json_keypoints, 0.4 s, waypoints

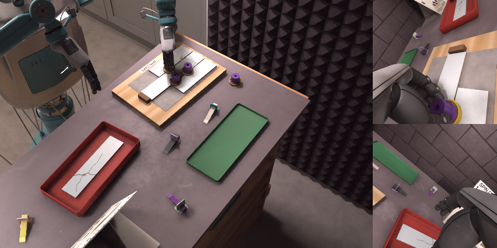R 509 -27 250, 0 0 -100, 100 0 0, 96, tips 15 -12 123, 21 106 124, 4 106 125. L 487 314 70, 0 1 -100, -81 59 0, 21, tips 16 -28 124, 24 -64 125, 6 -64 125. Base. Camera 1367 -391 1130, -46 41 -79, 69 72 -3
{"right": {"points": [508.6, -27.4, 369.7, 450.6, -27.3, 249.7, 566.6, -27.3, 249.7], "thumb": [15.0, -12.0, 123.1], "index": [21.2, 105.6, 124.3], "middle": [4.0, 106.3, 125.3]}, "left": {"points": [486.8, 313.0, 189.9, 470.4, 326.2, 70.0, 503.5, 302.0, 69.8], "thumb": [15.9, -27.9, 123.9], "index": [24.0, -64.0, 125.4], "middle": [5.9, -63.9, 125.2]}, "base": [0.0, 0.0, 0.000]}

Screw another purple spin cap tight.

{"right": {"points": [508.5, -27.2, 369.6, 450.5, -27.2, 249.6, 566.5, -27.2, 249.6]}, "left": {"points": [487.1, 313.3, 189.8, 485.2, 327.0, 69.9, 489.0, 301.2, 69.7], "thumb": [14.7, -41.6, 119.9], "index": [22.4, -54.7, 122.4], "middle": [5.8, -57.0, 122.3]}, "base": [0.1, 0.1, 0.000]}
